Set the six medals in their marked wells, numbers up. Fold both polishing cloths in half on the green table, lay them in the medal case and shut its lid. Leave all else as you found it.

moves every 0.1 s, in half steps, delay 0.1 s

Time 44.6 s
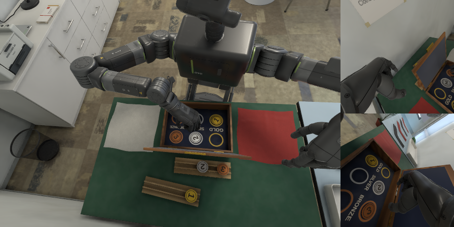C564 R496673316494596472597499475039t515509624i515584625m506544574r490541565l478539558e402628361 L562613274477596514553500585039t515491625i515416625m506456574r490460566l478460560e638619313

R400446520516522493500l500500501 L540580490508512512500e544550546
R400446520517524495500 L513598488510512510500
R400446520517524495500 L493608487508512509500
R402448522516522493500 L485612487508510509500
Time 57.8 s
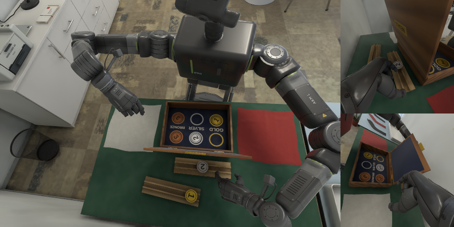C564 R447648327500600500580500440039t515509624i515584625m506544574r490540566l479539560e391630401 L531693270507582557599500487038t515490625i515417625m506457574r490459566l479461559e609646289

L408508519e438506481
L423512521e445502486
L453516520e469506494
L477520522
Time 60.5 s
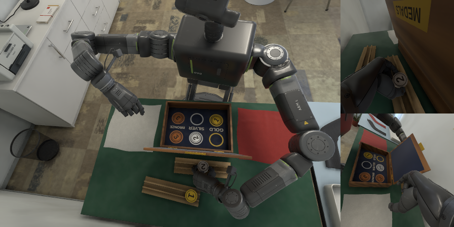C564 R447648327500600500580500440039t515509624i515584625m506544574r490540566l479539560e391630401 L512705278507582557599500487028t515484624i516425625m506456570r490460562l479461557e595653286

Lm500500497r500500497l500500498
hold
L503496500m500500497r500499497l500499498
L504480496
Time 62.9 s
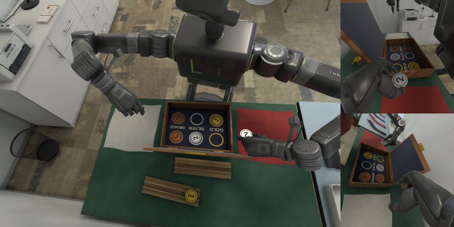C564 R448648327500600500580500440039t515509624i515584625m506544574r490540566l479539560e391629401 L555682308495582557600500508028t513484624i515426626m506455563r490457555l478458551e647641320

L404498561
L401500558500502500500e440496428
L401500558e427490423
L402500557e414490424
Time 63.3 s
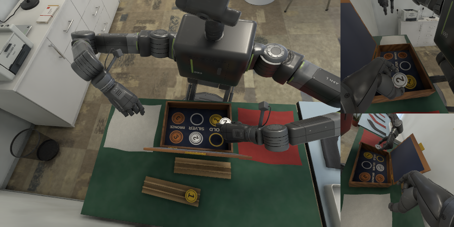C564 R448648327500600500580500440039t515509624i515584625m506544574r490540566l479539560e391629401 L535682322496582557600500508028t513484624i515426626m506455563r490457555l478458551e638641309

L404500558e407490428
L414510552499502501500t503482497e407492437
L428522543e414496450
L453546529e437512469
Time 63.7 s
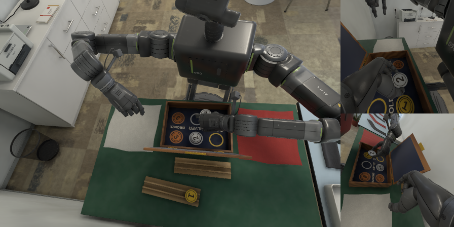C564 R447648327500600500580500440039t515509624i515584625m506544574r490540566l479539560e391630401 L516683333497582557600499506028t513484624i515426626m506455563r490457555l478458551e619639294

L476564515e465528484
L493564504e483532494
L500550500e493526498
L501526499e497514500
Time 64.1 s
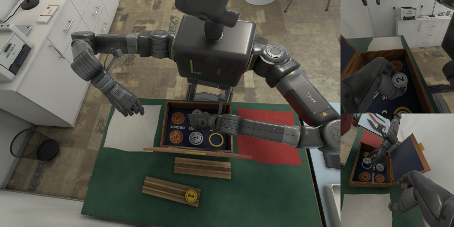C564 R447648327500600500580500440039t515509624i515584625m506544574r490540566l479539560e391630401 L509695337497582557600500506028t514484624i515426626m506455563r490457555l478458551e609644289

L501510501e500506500
L501500501500500500500
hold
hold
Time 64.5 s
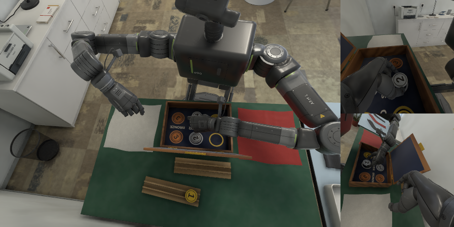C564 R447648327500600500580500440039t515509624i515584625m506544574r490540566l479539560e391629401 L509698337497582557600500506028t514484624i515426626m506455563r490457555l478458551e609646289

L503508497
L503520494
L503524494
L503518497
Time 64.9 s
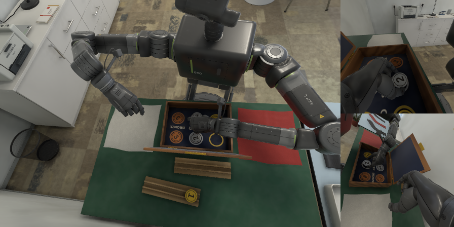C564 R447648327500600500580500440039t515509624i515584625m506544574r490540566l479539560e391630401 L509700337497582557600500506028t514484624i515426626m506455563r490457555l478458551e609647290

L503510500
L501502501
hold
hold
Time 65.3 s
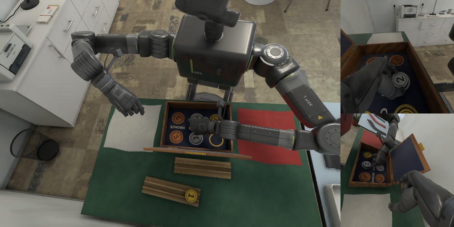C564 R447648327500600500580500440039t515509624i515584625m506544574r490540566l479539560e391630401 L509703336497582557600500506028t515484624i515426626m506455563r490457555l478458551e609649290

Lt501491499i501509498
L501498501t499500500i500499500
Lt500501500
L501496501t500502500i500499500
Lt500502500i500498500
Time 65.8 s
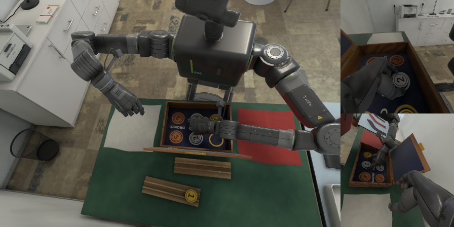C564 R447648327500600500580500440039t515509624i515584625m506544574r490540566l479539560e391630401 L509703336497582557600500506030t515485624i515425626m506455563r490457555l478458551e609649290

L501490501t500505500i500494500m500501503r500501502l500501501
L503472503t500505500i500492500m500500506r501504504l501503503
L504450502t500503500m500500506r500501505l501502505
L506426497m500500506r500501503e510458502
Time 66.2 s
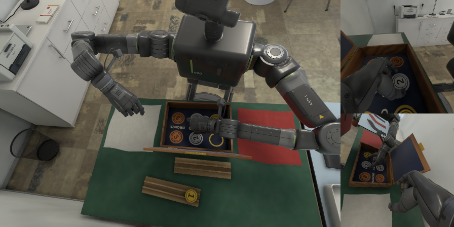C564 R447648327500600500580500440039t515509624i515584625m506544574r490540566l479539560e391630401 L509699336497582557600500506038t515490624i515418626m506456567r490459558l478461553e609648290

L511414495497502500500m500501505r500499505l500500502e515450505
L527430488491506503500m500501504l500500502e532462514
L547454477486510502500
L572476462480514502500r500500502l501500502
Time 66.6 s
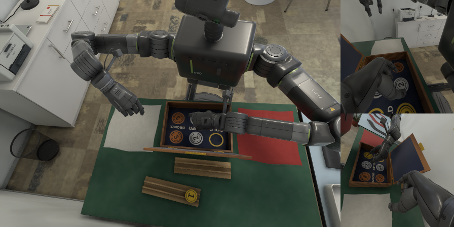C564 R447648327500600500580500440039t515509624i515584625m506544574r490540566l479539560e391630401 L513685334497585553600501504039t515490624i515416626m506457573r490459564l478461557e613639291

L589488454473516504500
L599494450472518505500r500501501l500500502
L602494447470520503500m500500501r500501501e589498573
L599494447470520503500l500500501e577494576
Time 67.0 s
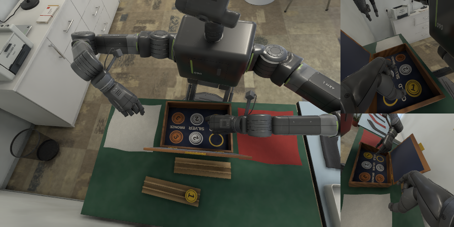C564 R447648327500600500580500440039t515509624i515584625m506544574r490540566l479539560e391630401 L531682323500593537600504492039t515490624i515416626m506457574r490459565l479461559e631639302

L600494446469520502500
L599496445470518503500
L595498437472518502500
L580500424474514502500
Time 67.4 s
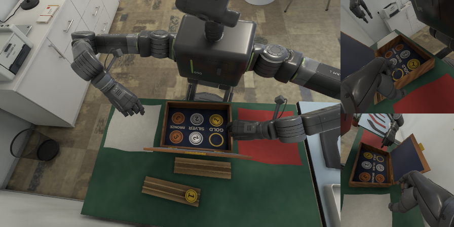C564 R447648327500600500580500440039t515509624i515584625m506544574r490540566l479539560e391630401 L552682311500599516597503478039t515490624i515416626m506457574r490460566l479461559e646639319

L562502408479512501500
L541506395484506501500
L521510389489502500500
L504510386493498498500
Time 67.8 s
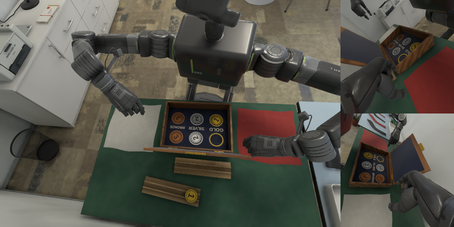C564 R448648327500600500580500440039t515509624i515584625m506544574r490540566l479539560e391630401 L564683291499600502596501471039t515490624i515416626m506457574r490460566l479461559e649639324

L493512385496496498500e456496437
L486512386499494499500e448494434
L479510388499494499500e441498432
L462510396500494500500e431500430
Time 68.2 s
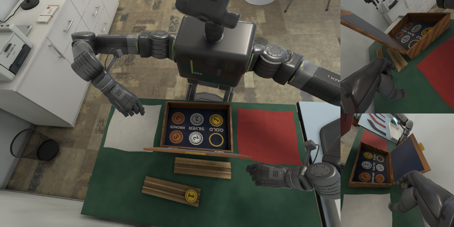C564 R448648327500600500580500440039t515509624i515584625m506544574r490540566l479539560e391630400 L562685266500600501597500474039t515490624i515416626m506457574r490460566l479461559e641639312

L444514407e423504430
L420512430497496500500e418502437
L399510455e418502446
L387508480e418502451
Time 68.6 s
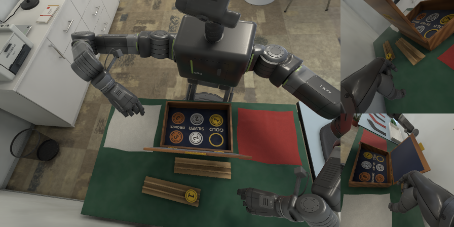C564 R448648327500600500580500440039t515509624i515584625m506544574r490540566l479539560e391630401 L549688248500600501597501477039t515490624i515416626m506457574r490460566l479461559e625640298

L383510498e423504460
L384506508e426502466
L384506511e420500468
L387504511e417500474
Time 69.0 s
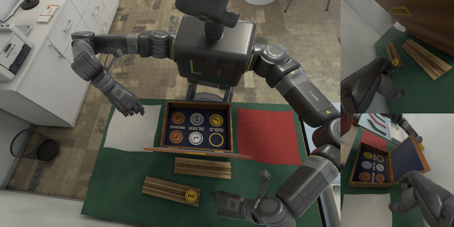C564 R447648327500600500580500440039t515509624i515584625m506544574r490540566l479539560e391630401 L525690248500600500597500477039t515490624i515416626m506457574r490460566l479461559e608640289

L387506511e411502477
L401512509e418506484
L421518506
L450524506
